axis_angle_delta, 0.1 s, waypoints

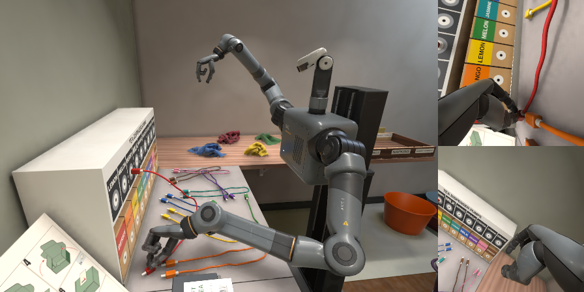R 463 -350 501, 14 7 -99, 99 2 14, 12, tips 17 26 124, 25 66 125, 6 44 75, -13 40 67. L 663 315 31, 53 46 -71, -78 59 -20, 0, tips 16 -39 123, 24 -53 125, 6 -44 71, -13 -41 63. Base. Camera 537 852 567, -12 -94 -33, -99 13 1

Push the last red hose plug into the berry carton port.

right position: 0.0 0.0 0.0; rotation: -0.26 0.92 -0.31 0.3; thumb: 0.0 0.0 0.0; index: 0.0 0.0 0.0; middle: 0.0 0.0 0.0; ring: 0.0 0.0 0.0
left position: -0.2 -0.9 0.9; rotation: 0.10 0.07 0.99 3.5; gripper: 0.1; thumb: 0.0 0.2 0.0; index: 0.0 -0.2 0.0; middle: 0.0 0.0 0.0; ring: 0.0 0.0 0.0
base: 0.0 0.0 0.0
